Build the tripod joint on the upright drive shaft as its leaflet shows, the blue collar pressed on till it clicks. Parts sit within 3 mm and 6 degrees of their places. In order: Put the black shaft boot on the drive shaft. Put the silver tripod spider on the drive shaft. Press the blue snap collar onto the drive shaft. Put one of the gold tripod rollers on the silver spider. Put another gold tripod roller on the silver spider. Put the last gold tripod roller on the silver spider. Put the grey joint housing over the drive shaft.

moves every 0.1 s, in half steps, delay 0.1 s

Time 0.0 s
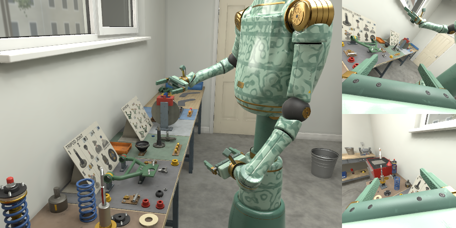C517 R490576618430508429430472566110e593544670 L548625515466508594588467535110e609568489

hold
R500494500503506492500 L492496497492500511500
R497486504505514479500 L480488492484498529500
R496480505507518471500 L469482489470496550500
R496478505510520468500 L463480486455496569500
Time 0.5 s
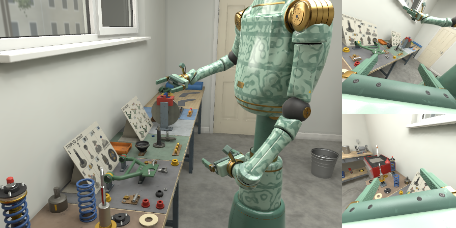C517 R489574618426519435433479571110e593537676 L545623514463512592592489539110e611568491

R498476505510522468500 L455476483445498581500
R498476505510522468500 L447472481440502584500
R498480505509520466500 L441470479436504581500
R496478505510520468500 L440468477434508577500e501500511
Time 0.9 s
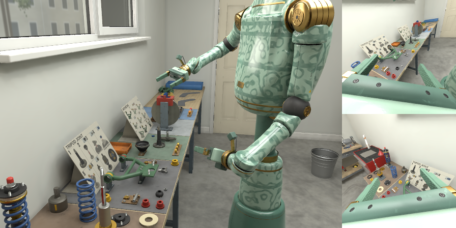C517 R489569619424538447439487578110e586522685 L536619511454523586582548531110e613568496

R498478505510522468500 L438466476432512577500e502500499
R499478507510522468500 L440466475432516572500e495500498
R500476509510522468500 L442466476431518570500e493500490
R503476510510522468500 L440466477428522569500
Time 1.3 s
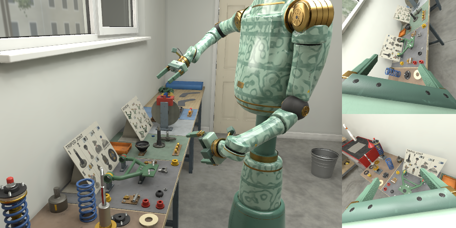C517 R487564620429560464452496588110e571500688 L521611505446538575538591482110e612568497

R505478509510520468500 L440466477425526564500
R503478505509520466500 L440466477423530561500
R503478505509520466500 L440466477422532559500
R505478504509520466500 L442468476422536554500
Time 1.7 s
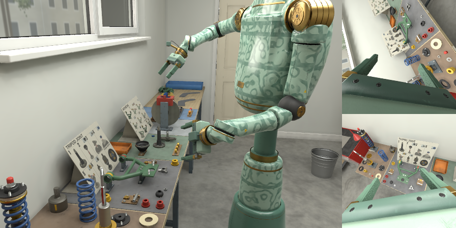C517 R488559622439576477463499593110e569502688 L510605501441549565495577437110e608568496

R505480504507518471500 L444466475422540550500e464496487
R504482503507514478500 L442466476421542548500
R503490501504510486500 L442464476420546545500
R501496502 L442466476418548541500
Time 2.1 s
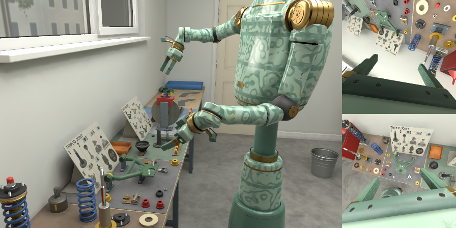C517 R489555622452587487474500597110e564509684 L498598496439560551452524415110e601567493

L444466475420550537500
L444466475420554533500e449480459
L444466475420558528500e444474457
L444464475420560524500e440468455
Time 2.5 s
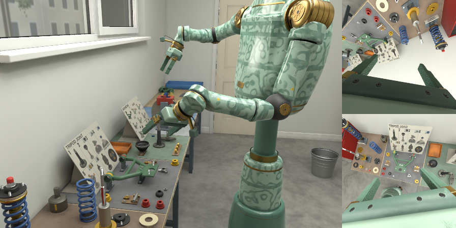C517 R489555623453587488475500597110e563510683 L484590490439572535423459451110e588562482

L444466475423560520500e438464456
L444464475422564516500e435456457
R502498499 L446464474425566512500e433450463
L447464476425568508500e432444470
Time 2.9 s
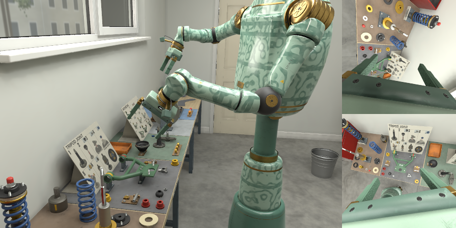C517 R489555623453587488475500597110e563510683 L472583485443580520422440518110e574553473

L452468478426570505500e436444477
L460472480428574500500
L471478484430574496500
L478482484433576492500
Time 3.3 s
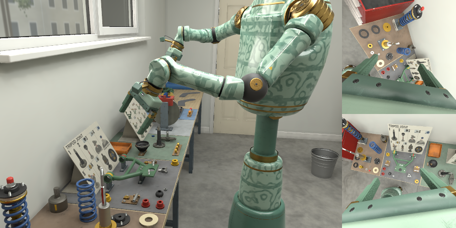C517 R489555622453587488475500597110e563510683 L464577481450586504450467580110e562542469

L485488488443566490500
L491492491456552489500
L496496497474532493500
L499498498489514497500
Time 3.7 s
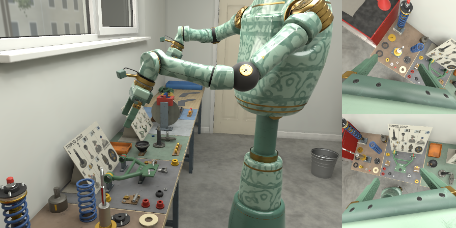C517 R489555622453587488475500597110e563510683 L461576478455589494482498598110e557535469

L500498500
hold
hold
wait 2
B500497499
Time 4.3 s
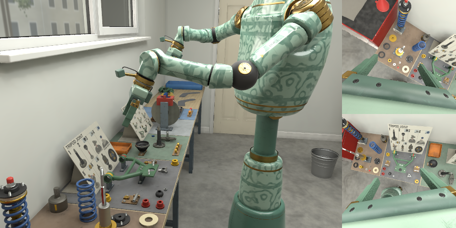C517 R489555622453587488475500597110e563510683 L461575479456589493485500599110e556534469

B499493498
B498487497
B498482496
B497477494
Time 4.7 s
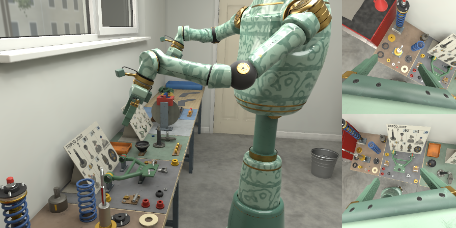C517 R489555626453587488476500597110e563510686 L460576483456589493485500599110e555534472

B496473493
B496469492
B496465491
B495462490
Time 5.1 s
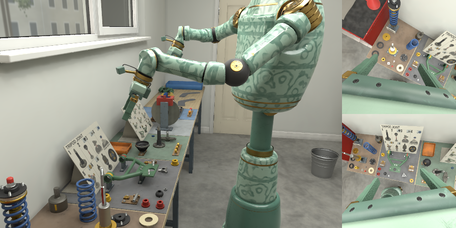C517 R490555641453587489478500598110e565510698 L458576498455589494488500599110e553534484

B494459490
B494457489
B494454488
B493453488
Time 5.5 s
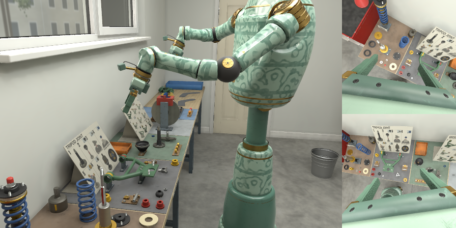C517 R492555665452587491482500598110e569510722 L455575523455589496491500600110e549534508

B493453488
B494453488
B494453488
B494454488
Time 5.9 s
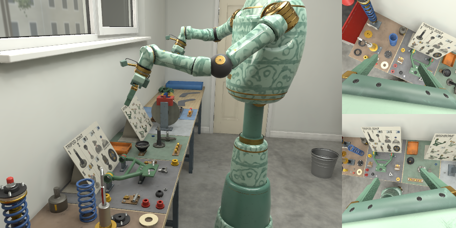C517 R495555689452587492485500599110e574510743 L453575549455589497495500600110e546534530

B494456489
B494458489
B494461490
B495464491
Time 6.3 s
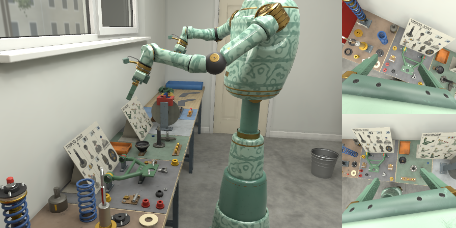C517 R498555709452587494488500599110e578510757 L452575570455589499497500600110e545534545

B496467492
B497471492
B497476494
B497480495
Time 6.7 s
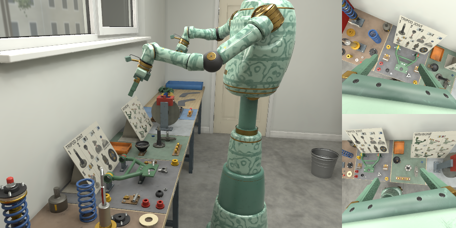C517 R501556726452587495490501600110e583510775 L451575588455589500500500600110e544534564

B498485496
B499490497
hold
B500497499
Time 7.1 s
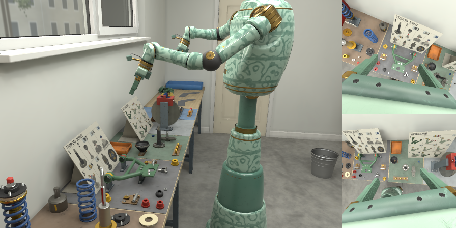C517 R502555732452587495491501600110e585510779 L452575594455589500501500600110e544534569

B500493498
B500487497
R502500506500500500500 B501481496
R502502509 B501476494
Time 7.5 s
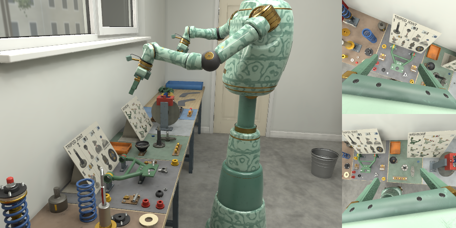C517 R503555736452587496492500600110e585510784 L451576599455589501502500600110e543534574

B501470492
B500465490
B501461490
B501458489
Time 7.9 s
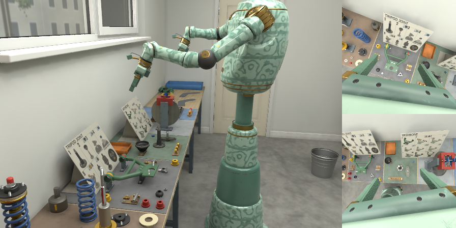C517 R504555753452588498495500600110e588511799 L449576617455589502504500600110e540534590

B501455488
R500500503 B501451487
B501449487
B501449486
